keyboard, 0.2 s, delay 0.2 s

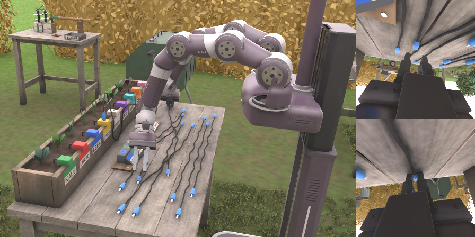R -5 697 1836, 4 75 67, -100 0 7, 13. L -99 665 1105, -4 75 -66, 100 -1 -7, 23. Base. Camera 716, 2 39 92, 100 -5 0

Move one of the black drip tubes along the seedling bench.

R> r5 x6
